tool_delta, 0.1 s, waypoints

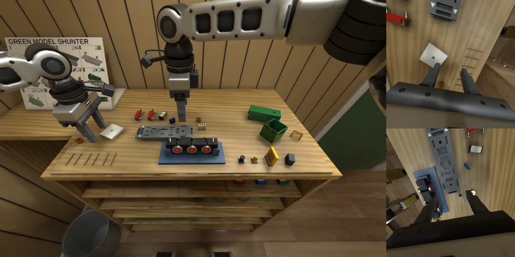R -31 263 347, 1 100 -1, 0 1 100, 72. L -296 320 306, 0 100 0, 1 0 -100, 50. Base. Head 0 45. Camera 391, 0 71 71, 100 0 0

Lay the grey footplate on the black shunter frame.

R548500525499501500500 L444493514500499501501 B500500500 E501500
